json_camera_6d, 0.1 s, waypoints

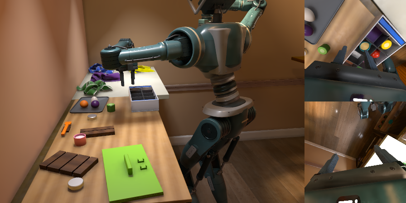R 340 -396 1685, 2 95 32, -72 24 -65, 110. L -134 -101 1457, 3 95 32, 86 -19 48, 50. Base. Camera 1332, -2 -95 -32
{"right": {"position": [0.340, -0.396, 1.685], "rotation": [0.688, 0.217, -0.692, -0.725, 0.235, -0.647], "gripper": 0.110}, "left": {"position": [-0.134, -0.101, 1.457], "rotation": [-0.515, -0.258, 0.817, 0.856, -0.186, 0.481], "gripper": 0.050}, "base": [0.000, 0.000, 0.000]}

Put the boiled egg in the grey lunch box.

{"right": {"position": [0.340, -0.396, 1.686], "rotation": [0.688, 0.217, -0.692, -0.725, 0.236, -0.647], "gripper": 0.110}, "left": {"position": [-0.276, -0.086, 1.426], "rotation": [-0.177, -0.308, 0.935, 0.984, -0.074, 0.162], "gripper": 0.050}, "base": [0.000, 0.000, 0.000]}
